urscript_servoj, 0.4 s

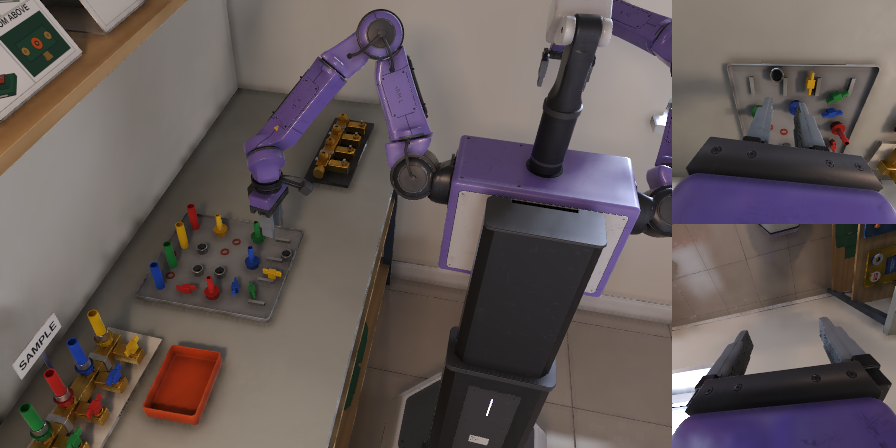R joints 135 10 54 68 106 107 -171, 544 -59 291, 0 0 -100, 0 100 0, 94. L joints 155 17 -104 130 55 -56 -38, 6 560 122, 1 0 -100, -99 14 -1, 32. Torso joints 736. Base. Camera -910 156 1046, 71 19 -68, 26 -97 -1
servoj([2.3647, 0.1755, 0.9482, 1.1923, 1.8480, 1.8730, -2.9910]) # right
rq_move(0) # right
servoj([2.7018, 0.2976, -1.8215, 2.2626, 0.9663, -0.9827, -0.6677]) # left
rq_move(168) # left
set_torso([0.736])
set_base([0.000, 0.000, 0.0000])

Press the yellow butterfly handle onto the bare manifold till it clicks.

servoj([2.3639, 0.1730, 0.9472, 1.1871, 1.8475, 1.8760, -2.9946]) # right
servoj([2.6832, 0.4742, -1.9209, 2.2489, 1.1185, -0.9557, -0.8023]) # left
set_base([0.000, 0.000, -0.0001])
